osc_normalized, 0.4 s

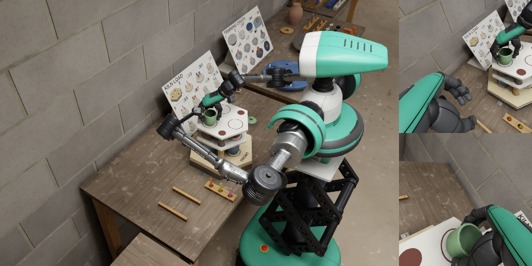R 440 140 263, 0 1 -100, 86 50 0, 53, tips 15 13 124, 24 81 126, 6 81 125, -10 42 56, -22 42 51. L 378 419 385, -18 -29 -94, -87 50 2, 25, tips 15 -27 125, 24 -67 125, 7 -67 125, -10 -40 66, -21 -40 59. Base. Camera -228 1168 1322, 42 -60 -68, -82 -57 -1

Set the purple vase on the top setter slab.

[-0.004, -0.001, 0.268, 0.000, 0.000, 0.000, -0.48, 0.000, -0.055, 0.000, 0.000, 0.045, 0.000, 0.000, 0.044, 0.000, 0.001, -0.005, 0.052, 0.002, -0.022, 0.027, 0.000, 0.000, 0.000, 0.000, 0.000, 0.000, 0.47, 0.000, 0.000, 0.000, 0.000, 0.000, 0.000, 0.000, 0.000, 0.000, 0.000, 0.000, 0.000, 0.000, 0.000, 0.000, 0.000, 0.000, 0.000]
